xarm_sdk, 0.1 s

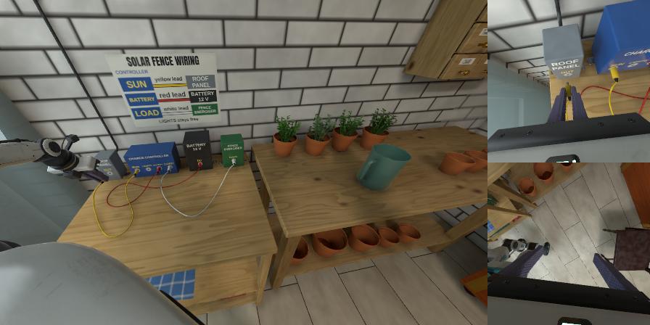R 340 -489 1122, 0 0 -100, 0 -100 0, 128. L 289 845 857, 35 30 -89, 64 -77 0, 13. Base. Head 30 38. Camera 145 43 1353, 69 39 -61, 50 -87 0
right.set_servo_cartesian([339.7, -488.9, 1122.0, 180.0, 0.0, 0.0])
right.set_gripper_position(850)
left.set_servo_cartesian([288.8, 844.6, 856.6, -180.0, -27.6, 39.9])
left.set_gripper_position(87)
base.move(0.0, 0.0, 0.0)
head.move(29.8, 37.7)

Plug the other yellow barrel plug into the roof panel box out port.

left.set_servo_cartesian([296.2, 848.8, 856.6, -180.0, -27.6, 39.9])
left.set_gripper_position(1)
base.move(0.1, 0.1, 0.0)
head.move(29.7, 37.7)
